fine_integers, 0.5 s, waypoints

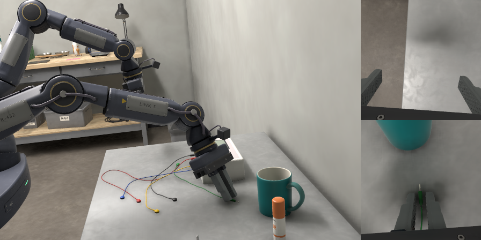R 754 -178 17, 35 -35 -87, -71 -70 0, 14. L 550 289 143, 18 0 -98, 0 -100 0, 110. Camera 605 -1104 491, 5 96 -27, 99 -8 -10
75415,-17806,1682,26363,-10994,7017,1401,55034,28912,14319,31262,-23,2780,10983

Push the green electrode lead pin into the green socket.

75451,-17795,1348,26362,-11002,7024,0,55043,28912,14313,31261,-23,2777,10983
